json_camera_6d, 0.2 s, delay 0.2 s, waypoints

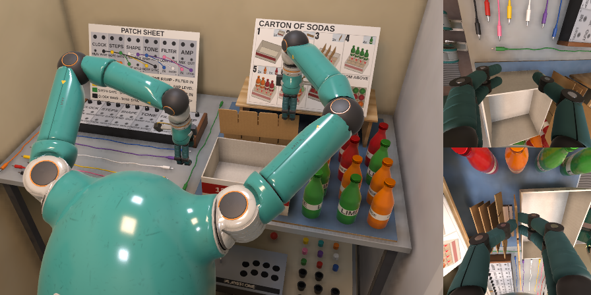R 210 -103 1267, 3 79 62, -22 61 -76, 0, tips 0 -8 145, 12 7 146, -12 7 146. L -104 12 1257, 7 56 82, 20 -82 54, 50, tips 0 34 146, 12 -33 147, -12 -33 147. Base. Camera 955, -2 -78 -63
{"right": {"position": [0.210, -0.103, 1.267], "rotation": [0.975, 0.112, -0.192, -0.220, 0.606, -0.765], "gripper": 0.000, "thumb": [0.000, -0.008, 0.145], "index": [0.012, 0.007, 0.146], "middle": [-0.012, 0.007, 0.146]}, "left": {"position": [-0.104, 0.012, 1.257], "rotation": [-0.977, -0.124, 0.173, 0.199, -0.817, 0.542], "gripper": 0.050, "thumb": [0.000, 0.034, 0.146], "index": [0.012, -0.033, 0.147], "middle": [-0.012, -0.033, 0.147]}, "base": [0.000, 0.000, 0.000]}

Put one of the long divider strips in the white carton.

{"right": {"position": [0.187, -0.057, 1.188], "rotation": [0.970, 0.144, -0.197, -0.244, 0.609, -0.754], "gripper": 0.000, "thumb": [0.000, 0.012, 0.134], "index": [0.012, -0.009, 0.138], "middle": [-0.012, -0.009, 0.138]}, "left": {"position": [-0.103, 0.012, 1.257], "rotation": [-0.977, -0.124, 0.173, 0.199, -0.817, 0.542], "gripper": 0.051, "thumb": [0.000, 0.035, 0.146], "index": [0.012, -0.033, 0.147], "middle": [-0.012, -0.033, 0.147]}, "base": [-0.001, 0.000, 0.000]}
